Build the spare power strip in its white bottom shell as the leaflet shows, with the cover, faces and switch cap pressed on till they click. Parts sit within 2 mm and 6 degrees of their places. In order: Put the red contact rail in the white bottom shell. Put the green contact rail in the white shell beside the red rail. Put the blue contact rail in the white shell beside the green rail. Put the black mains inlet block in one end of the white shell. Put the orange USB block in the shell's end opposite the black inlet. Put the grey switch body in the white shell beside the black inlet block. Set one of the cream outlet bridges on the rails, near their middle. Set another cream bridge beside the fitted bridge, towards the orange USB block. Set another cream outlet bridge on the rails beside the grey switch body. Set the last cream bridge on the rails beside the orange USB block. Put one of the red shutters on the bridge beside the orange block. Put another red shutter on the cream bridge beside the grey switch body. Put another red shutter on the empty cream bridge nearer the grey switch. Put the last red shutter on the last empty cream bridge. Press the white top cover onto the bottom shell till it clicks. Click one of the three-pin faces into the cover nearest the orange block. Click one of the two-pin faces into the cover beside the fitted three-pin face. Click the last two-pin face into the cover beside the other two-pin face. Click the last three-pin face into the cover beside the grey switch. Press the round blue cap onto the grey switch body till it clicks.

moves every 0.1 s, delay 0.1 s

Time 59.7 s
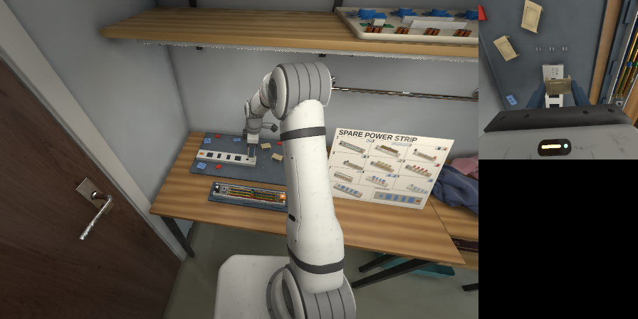C548 R517660405500600500491500400050e530542334

R492500444500503500500
R492500444499503500500
R493500445
R493501446499502500500
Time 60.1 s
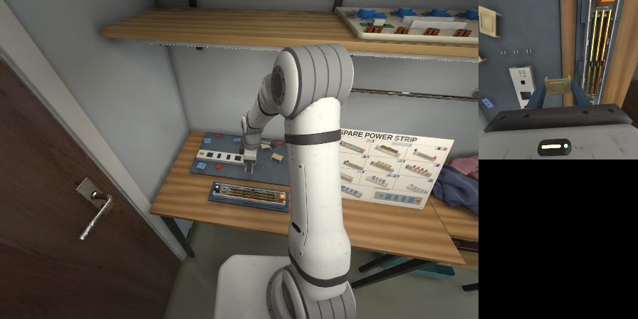C548 R514660384500600500488500401050e530534324

R493504449500502501500
R494512459500502501500
R496520471
R498521485499501500500
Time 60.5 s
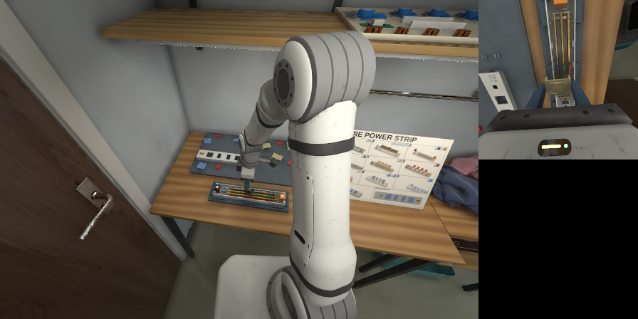C548 R512664365499600501485500401050e528529314

R499517495
R500510499
hold
R500500500
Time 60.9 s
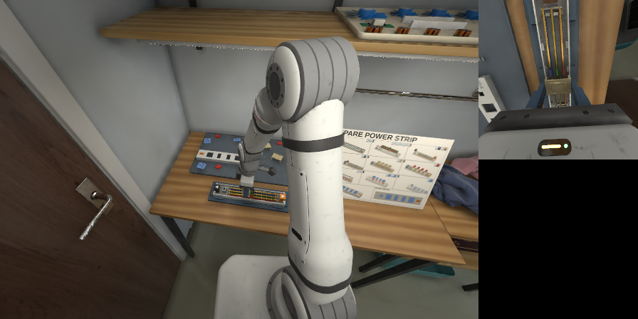C548 R512669363499600500485500401050e527531317

hold
hold
R500502501503500499500
R501504501505500498500
R500505500505500498500
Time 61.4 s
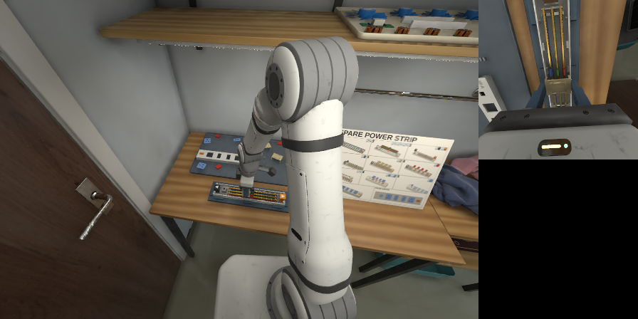C548 R512670363500600502485502401050e526531317

R500504499504500499500
R500503498
hold
R500502499498500501500
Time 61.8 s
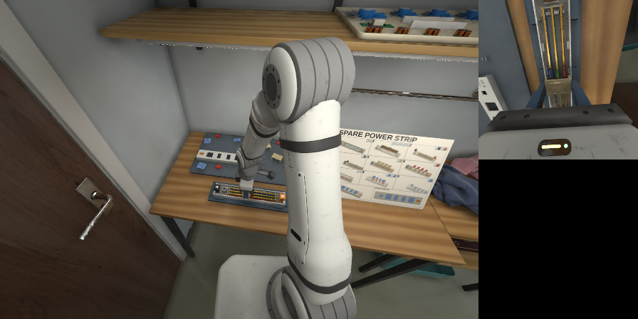C548 R512671363501600507485507401050e525531317

R500502500495500501500
R500503501495500501500
R500504501496500501500
R500505500
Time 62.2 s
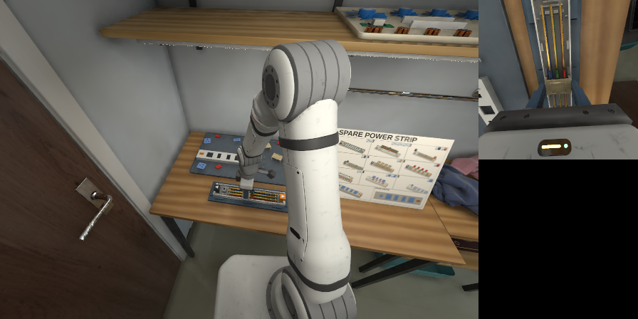C548 R512673363500600501485501401050e526532320

R500505500
R500505500
R500504500
hold
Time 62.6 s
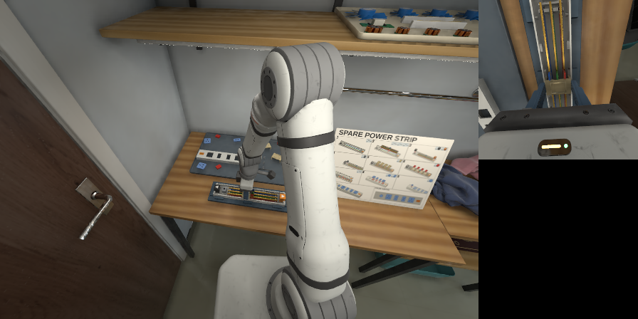C548 R512675363499600500485500401050e525534321

R500501500
R500500500
hold
R500500500500500500510
R500500500500500500507
hold
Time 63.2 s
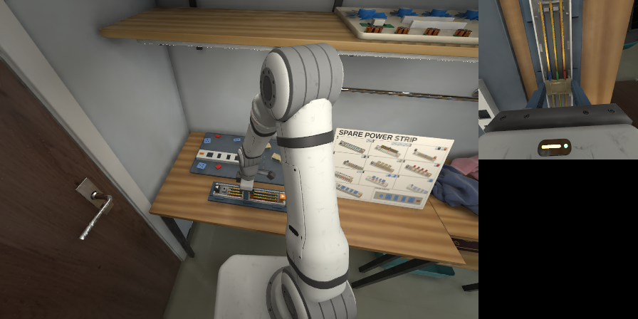C548 R512675363499600500485500401050e525534322

hold
R500499500
R500492500
R501484501
